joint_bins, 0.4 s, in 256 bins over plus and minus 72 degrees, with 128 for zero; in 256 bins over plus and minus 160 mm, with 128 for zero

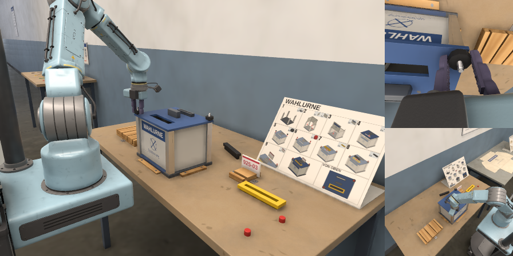R joints -73 37 -46 114 25 52 152, 411 290 1007, 0 1 -100, -32 95 1, 30. Torso joints 587. Camera -97 -738 1297, 58 76 -31, 80 -60 1

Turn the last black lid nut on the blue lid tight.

113 140 104 130 144 142 151 0 129
